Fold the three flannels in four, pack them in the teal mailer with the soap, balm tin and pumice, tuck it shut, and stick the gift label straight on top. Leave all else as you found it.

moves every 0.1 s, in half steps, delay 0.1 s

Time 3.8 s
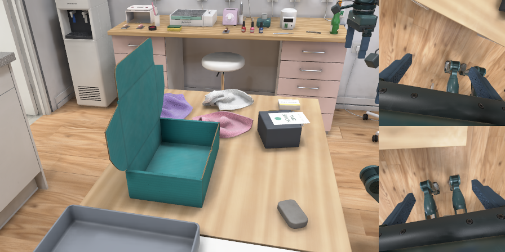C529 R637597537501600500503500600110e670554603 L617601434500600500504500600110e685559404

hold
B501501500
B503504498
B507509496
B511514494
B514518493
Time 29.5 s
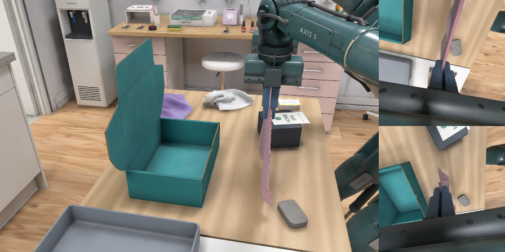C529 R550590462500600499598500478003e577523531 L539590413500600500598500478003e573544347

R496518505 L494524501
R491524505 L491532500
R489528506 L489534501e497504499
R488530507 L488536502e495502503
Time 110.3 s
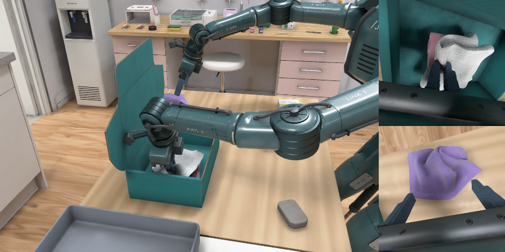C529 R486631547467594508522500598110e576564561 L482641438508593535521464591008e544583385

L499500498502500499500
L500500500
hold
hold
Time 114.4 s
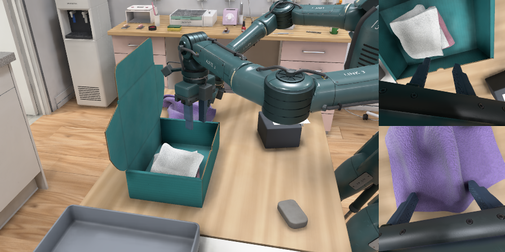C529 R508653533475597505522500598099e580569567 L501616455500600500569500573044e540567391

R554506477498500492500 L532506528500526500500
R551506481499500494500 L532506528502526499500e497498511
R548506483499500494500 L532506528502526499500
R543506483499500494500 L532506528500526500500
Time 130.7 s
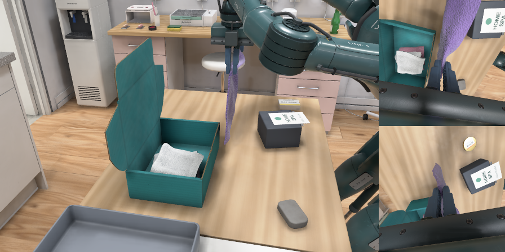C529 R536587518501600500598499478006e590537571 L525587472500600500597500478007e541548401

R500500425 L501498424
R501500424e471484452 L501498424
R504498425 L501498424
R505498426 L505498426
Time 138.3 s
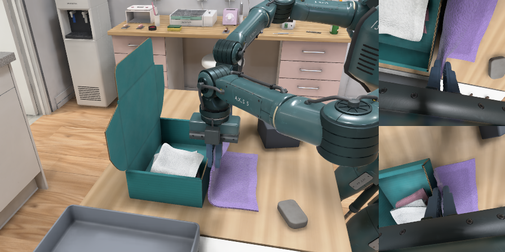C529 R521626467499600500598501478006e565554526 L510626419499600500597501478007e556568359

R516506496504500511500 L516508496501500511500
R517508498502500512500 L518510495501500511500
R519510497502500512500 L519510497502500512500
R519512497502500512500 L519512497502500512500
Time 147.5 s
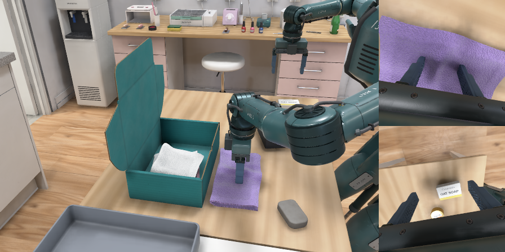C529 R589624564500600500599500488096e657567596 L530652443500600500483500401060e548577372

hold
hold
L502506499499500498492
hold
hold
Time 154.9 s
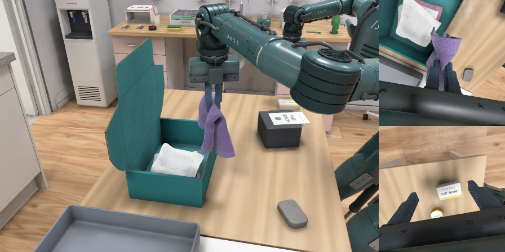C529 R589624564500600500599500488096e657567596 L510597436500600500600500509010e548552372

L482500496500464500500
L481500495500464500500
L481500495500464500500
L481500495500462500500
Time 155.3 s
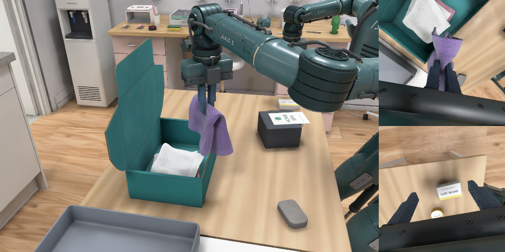C529 R589624564500600500599500488096e657567596 L506597435500600500594500535010e548552373

L479502495500460500500
L479502495500460500500
L479500495500460500500
L479500495501462502500e496492509
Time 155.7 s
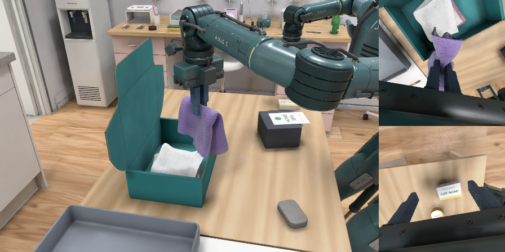C529 R589624564500600500599500488096e657567596 L501597434500600500580500560010e547553375

L479500495499462503500
L481500495500462500500
L482500496500462500500
L480500497500464500500
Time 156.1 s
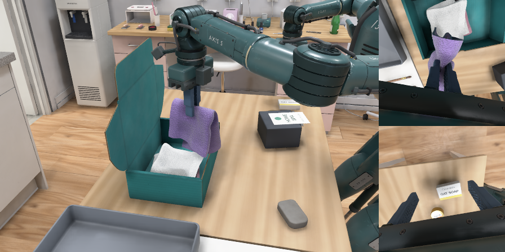C529 R589624564500600500599500488096e657567596 L497597433500600500560500580010e546552377

L480500497500466500500
L484502495500468500500
L485502497501470502500
L485502497501472502500
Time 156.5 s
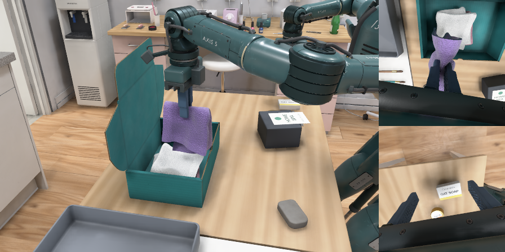C529 R589624564500600500599500488096e657567596 L493597433500600500538500592010e545552379

L487500498500476500500
L489500497500480500500
L493500499500488500500
L497500499
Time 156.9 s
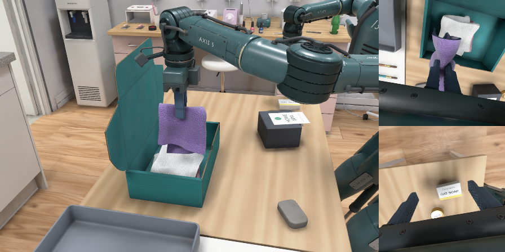C529 R589624564500600500599500488096e657567596 L490598432500600500523500597010e545552380

hold
hold
hold
hold
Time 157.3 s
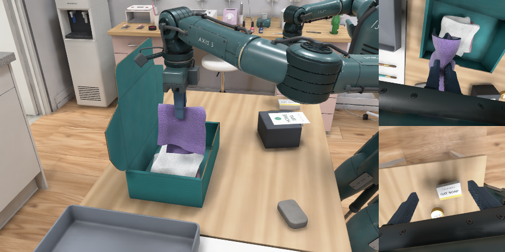C529 R589624564500600500599500488096e657567596 L490598432500600500522500597010e545552381

L500500500500498500500
hold
hold
hold
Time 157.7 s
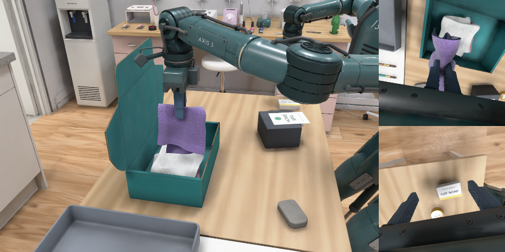C529 R589624564500600500599500488096e657567596 L490598432500600500522500598010e545552381

hold
hold
hold
hold
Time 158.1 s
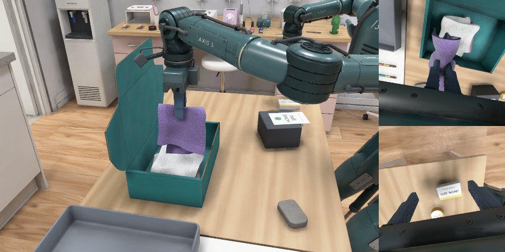C529 R589624564500600500599500488096e657567596 L490598432500600500522500598010e545552381

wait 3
L490504494498500501500e498494505
L478510489496500500500
L472514486496498500500
L472518486494498501500
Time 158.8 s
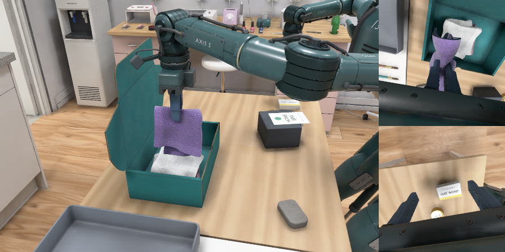C529 R589624564500600500599500488096e657567596 L487599431500600498522501597010e544552382

L472520486495500503500
L474520489493500504500
L479522491492498502500
L487522493492498502500
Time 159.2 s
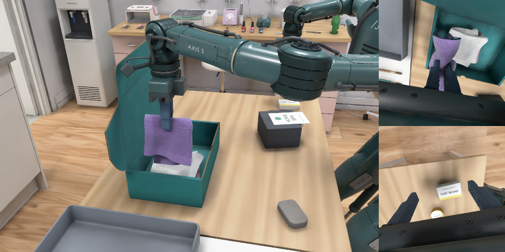C529 R589624564500600500599500488096e657567596 L482603428498600494522506597010e543553386

L494524497492500502500
L496524500492500502500
L497526504490500503500
L497528504490500503500
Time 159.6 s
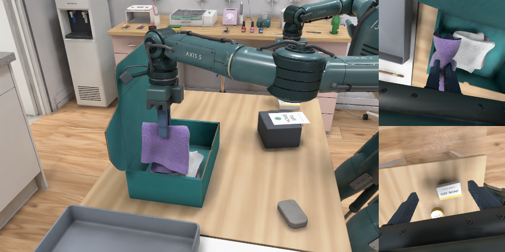C529 R589624564500600500599500488096e657567596 L480609428497599489522512597010e542555388

L500528504489500501500
L500526504489500501500
L503526510488500502500
L503526514489500504500
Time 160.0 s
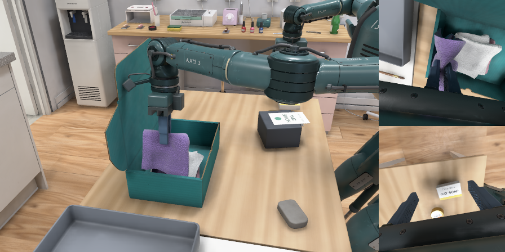C529 R589624564500600500599500488096e657567596 L480614429496598481522519596010e541558391

L504526520487500505500
L506526527486500503500e496502534
L508526530486500503500
L506522531486500503500
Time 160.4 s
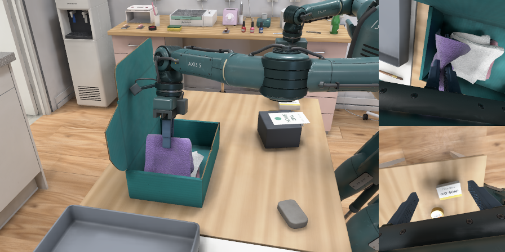C529 R589624564500600500599500488096e657567596 L481620434494596472521529593010e540559397

L508522530488500502500
L508522530488500502500
L506524527486500503500
L506522527486500503500
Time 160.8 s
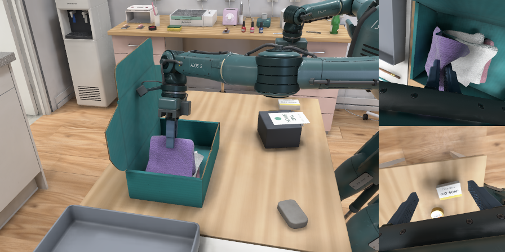C529 R589624564500600500599500488096e657567596 L483625440492593463521538590010e539561405

L506520527488500502500
L507520526488500502500
L506520524487500505500
L505520525487500505500
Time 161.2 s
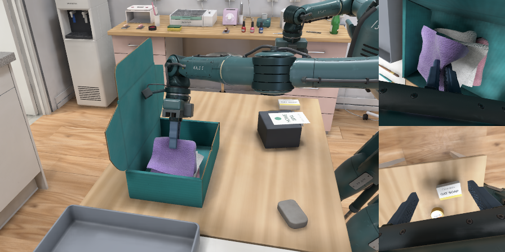C529 R589624564500600500599500488096e657567596 L484630445490589455520546586010e539565415

L504518523488500502500
L504516520489500501500
L505512518490500503500
L503510514492500502500
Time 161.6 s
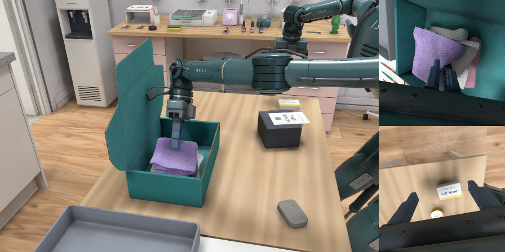C529 R589624564500600500599500488096e657567596 L485634450488584448519554582010e540569424

L502504508
L502502504
hold
hold
hold
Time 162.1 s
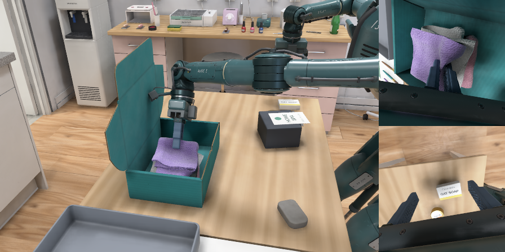C529 R589624564500600500599500488096e657567596 L485635452488583446518556581010e542570428

hold
L499500498500500500510
L499498498500500500528
L500496500
L501492502500500500519
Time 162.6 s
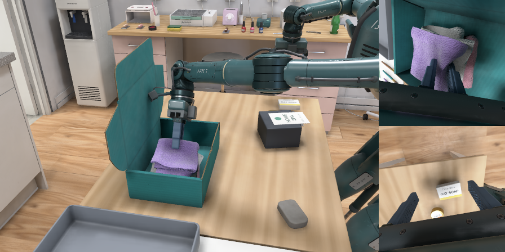C529 R589624564500600500599500488096e657567596 L485634452488583446518556581025e541570428

L501488506
L502482512504500500500
L505474522508500498500
L505468525512500498500
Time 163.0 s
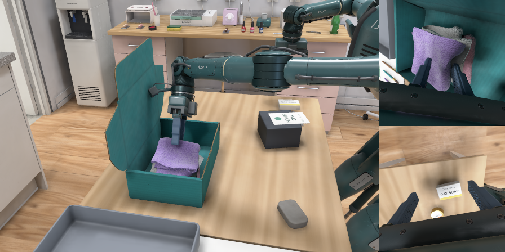C529 R589624564500600500599500488096e657567596 L486631454488584447519554582040e541569428

L505468525512500498500
Re500500500 L503468519514500497505e497474490
L505470509516500496500
L504472500516500496506
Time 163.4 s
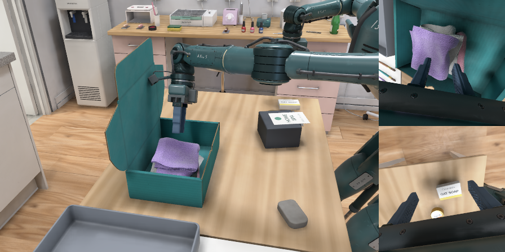C529 R589624564500600500599500488096e657567596 L487624458490589456520545587045e541564427

L504474491518500495500
L505472488520500496503
L505470484522500495500
L507472480524500494503
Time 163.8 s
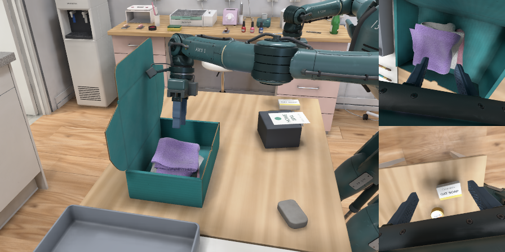C529 R589624564500600500599500488096e657567596 L488617456493596471521530593051e539559414

L508472477524500494500
L509472475524500494503
L509476475522500495500
L508478473520498496503
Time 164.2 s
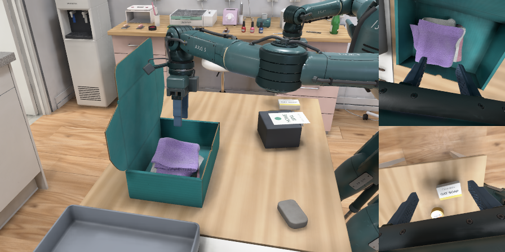C529 R589624564500600500599500488096e658567596 L490612451497599486522514596057e539557403

L506482474519500497500e508494448
L505484477516500496500e510492456
L504492486510500497500
L502496495
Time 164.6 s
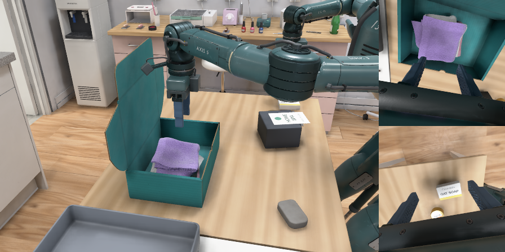C529 R589624564500600500599500488096e657567596 L491608446500600500522500598060e541556390

hold
hold
hold
B500505500
B500513500
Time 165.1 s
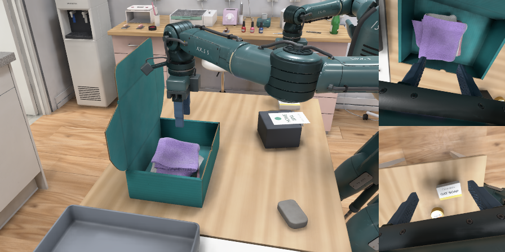C529 R589624564500600500599500488096e658567596 L491608446500600500522500598060e541556390

L499502498 B500521499
B500526499
B500529500
B500528500
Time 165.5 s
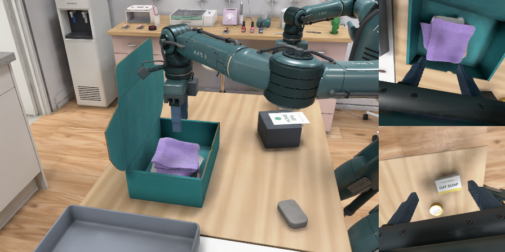C529 R588624556500600500599500488096e656567588 L489608439500600500522500598060e539556383

B500523499
B500516499
hold
hold
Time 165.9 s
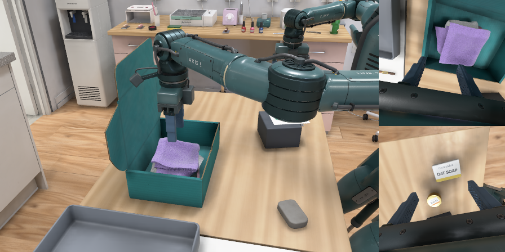C529 R586624546500600500599500488096e654567578 L487608429500600500522500597060e537556373

hold
hold
hold
hold
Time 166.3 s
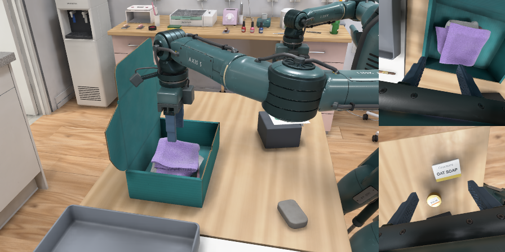C529 R586624546500600500599500488096e654567578 L487608429500600500522500597060e537556373

hold
L503502496500508500500
L504504491500518500503
L504504486500524500500
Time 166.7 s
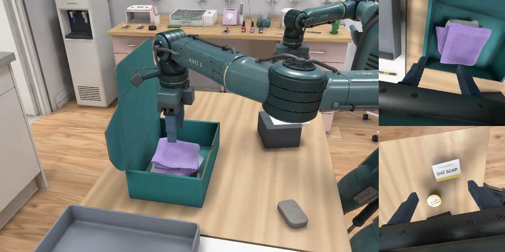C529 R586624546500600500599500488096e654567578 L487609429500600500526500596060e537556373

L504504486500526500500
L506506485500528500500
L507506484500530500500
L506506483500532500500
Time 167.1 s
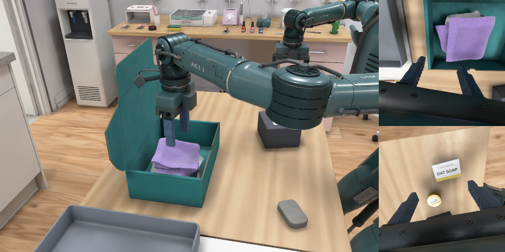C529 R586624546500600500599500488096e654567578 L488610425500600500545500589063e538557369

L506506483499534498503
L508506482499534498500
L509506484500534500500
L508506482500536500500
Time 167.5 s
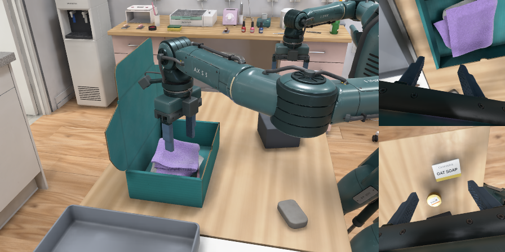C529 R586624546500600500599500488096e654567578 L490611422500600500566500575066e539558365

L505508481500536500500e506496483
L505508481500534500500
L508506482500534500500
L508506482499534498500
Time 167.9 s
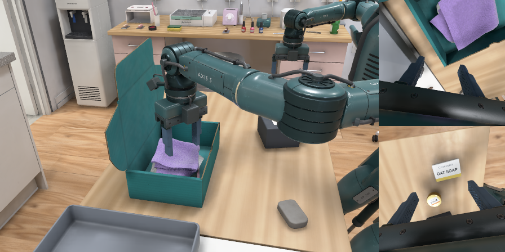C529 R586624546500600500599500488096e654567578 L492612418499600500583500555066e541558361

L506506483499532498503
L506506485500530500500
L506504485500528500500
L507504487500526500500
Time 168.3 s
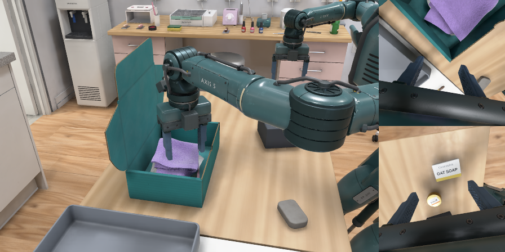C529 R586624546500600500599500488096e654567578 L493614414500600500594500534069e542560357

L505504488500522500500
L503504489500518500500
L502502492500516500500
L503502496
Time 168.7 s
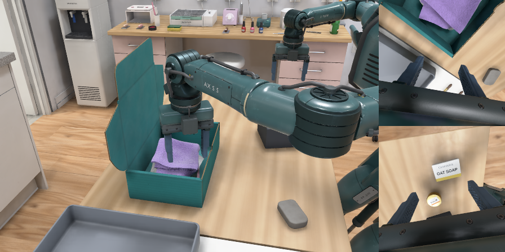C529 R586624546500600500599500488096e654567578 L494614412500600500598500519069e543560355

hold
L500500500500500500500
hold
L502500499
R503504501 L517504498
R504506503 L533508493500498500500
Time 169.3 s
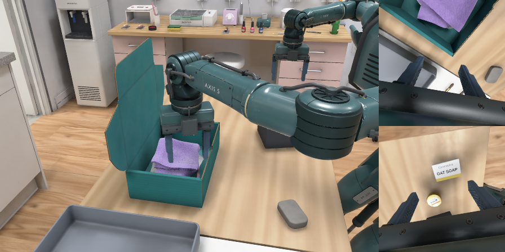C529 R586624546500600500599500488096e654567578 L494615412500600500599500516069e544561354

R505510502 L545510491
R505510502 L552512492500496500500
R506512503 L557516491e521498468
R506512503500498500500 L559518490499496498500
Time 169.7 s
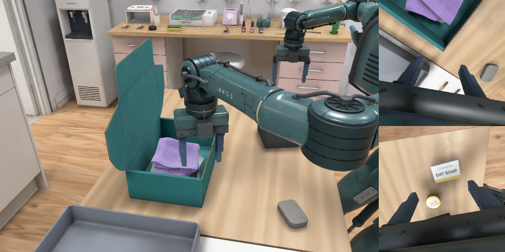C529 R587626547500600500599500488096e655568578 L503617410499600500598501518069e547562348

R506514503 L563518490
R504516503 L563520490502498499500
R504516503 L560520489502498499500
R506516503 L560522489500496500500
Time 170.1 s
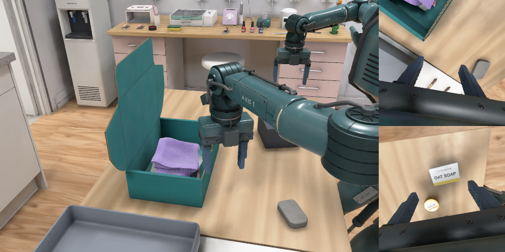C529 R588629547500600500599500489096e657569577 L517621408500600500598500520069e552563341

R506518503 L564524492
R504518503 L567526493
R504518503 L571528493
R505518502 L575530491499498498500
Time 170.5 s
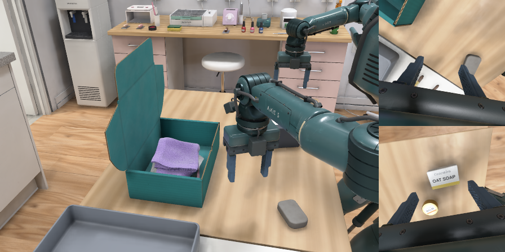C529 R589633548500600500599500489096e658569577 L530626406499600500598501522069e557565336

R505520502500498500500 L575532491e523506476
R504520503 L573534492502498499497e523506480
R502520504 L567536493500498500497
R503520501 L556536494
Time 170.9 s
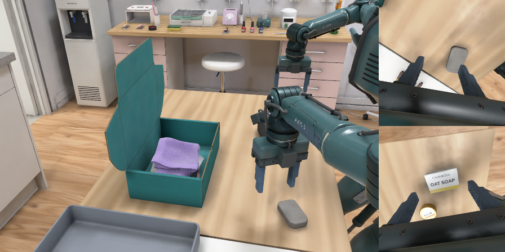C529 R590637548500600500599500490096e659569577 L546632404500600500597500523066e562567331

R500520500 L539534497
R500518500 L526532497
R500520500 L513530499
R500522500 L504530500
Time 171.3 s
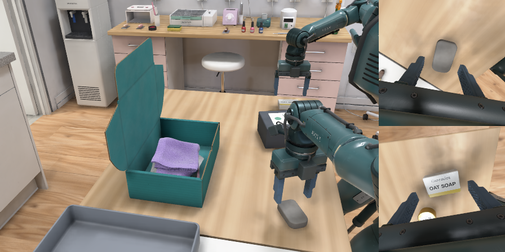C529 R590641549500600500599500490096e658569577 L555640403500600500597501524066e564570330

R500524500 L500530500
R500526500 L500530500
R500526500 L500528500
R500524500 L500526500
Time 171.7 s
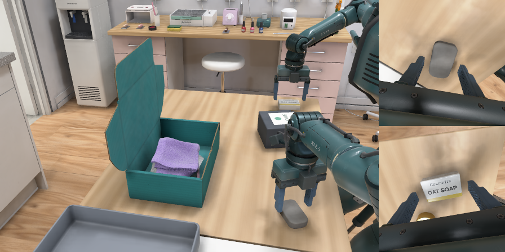C529 R590647549500600500599500490096e656568577 L556646403500600500597500524066e563573331

R500522500 L499522498
R500518500 L500518500
R500510500 L500510500
hold
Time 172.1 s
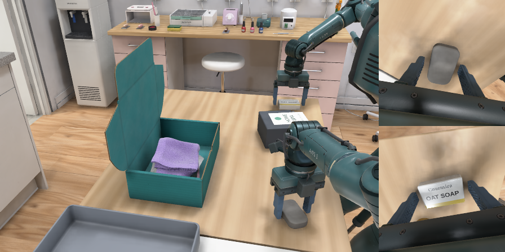C529 R590651549500600500599500490096e653568578 L556651403500600500597500524066e563575331

R500500500
L500500500
R500500500500500500496 L500500500500500500496
hold
R500500500500500500496 L500500500500500500496
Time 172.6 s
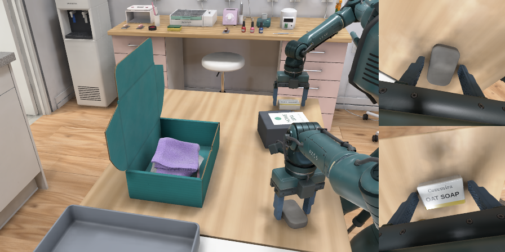C529 R590652549500600500599500490094e653568578 L556652403500600500597500524062e563575331

R500500500500500500496
R500500500500500500496 L500500500500500500496
R500500500500500500496
R500500500500500500496 L500500500500500500496
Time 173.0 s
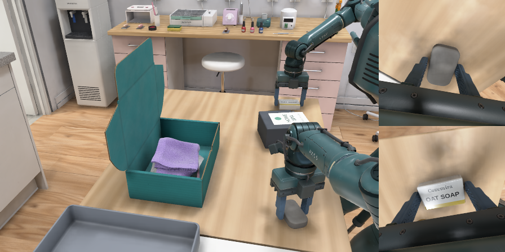C529 R590652549500600500599500489086e653568578 L556652403500600500597500524054e563575331

R500500500500500500496
R500500500500500500496 L500500500500500500496
R500500500500500500496
R500500500500500500496 L500500500500500500496
